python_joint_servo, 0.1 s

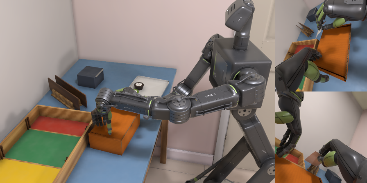R joints 31 -2 -52 88 -70 -76 73, 596 -32 173, 81 -33 -48, 44 -18 88, 0, tips 15 42 123, 21 53 125, 4 54 125, -12 50 121, -28 52 109. L joints 83 16 -76 41 99 -74 -50, 636 113 127, -7 13 -99, -33 93 14, 71, tips 15 -4 125, 21 -90 126, 4 -90 125, -13 -91 122, -28 -93 108. Torso joints 476. Base. Camera 581 1248 996, -7 -85 -52, -100 8 -1
right.servo_j([0.548, -0.033, -0.900, 1.537, -1.223, -1.325, 1.278])
right.gripper.move(0.000)
right.move_thumb(0.015, 0.042, 0.123)
right.move_index(0.021, 0.053, 0.125)
right.move_middle(0.004, 0.054, 0.125)
right.move_ring(-0.012, 0.050, 0.121)
right.move_little(-0.028, 0.052, 0.109)
left.servo_j([1.442, 0.281, -1.328, 0.709, 1.722, -1.284, -0.868])
left.gripper.move(0.071)
left.move_thumb(0.015, -0.004, 0.125)
left.move_index(0.021, -0.090, 0.126)
left.move_middle(0.004, -0.090, 0.125)
left.move_ring(-0.013, -0.091, 0.122)
left.move_little(-0.028, -0.093, 0.108)
torso.move(0.476)
base.move(0.000, 0.000, 0.000)

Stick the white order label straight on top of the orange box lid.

right.servo_j([0.630, -0.091, -1.045, 1.428, -1.187, -1.456, 1.344])
right.move_thumb(0.016, 0.050, 0.120)
right.move_index(0.021, 0.047, 0.122)
right.move_middle(0.004, 0.050, 0.123)
left.servo_j([1.444, 0.280, -1.328, 0.708, 1.723, -1.286, -0.868])
left.gripper.move(0.072)
left.move_thumb(0.015, -0.003, 0.125)
